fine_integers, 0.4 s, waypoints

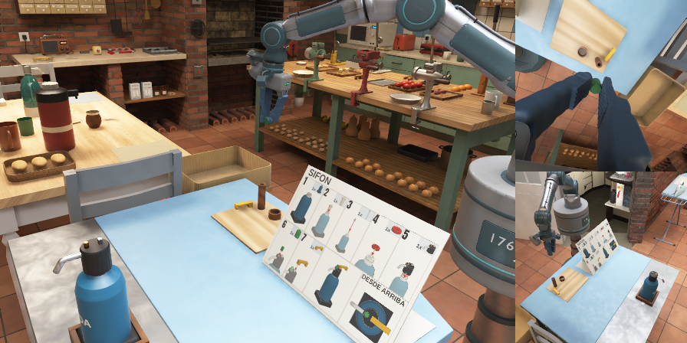R 281 -703 1139, 1 -10 -99, 4 -99 11, 15. Base. Camera 1189 132 1496, -66 -63 -40, -70 72 3
28125,-70260,113947,30354,670,147,1522,0,0,0

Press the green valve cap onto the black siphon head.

28269,-69995,114106,30319,679,129,894,3448,6272,-163
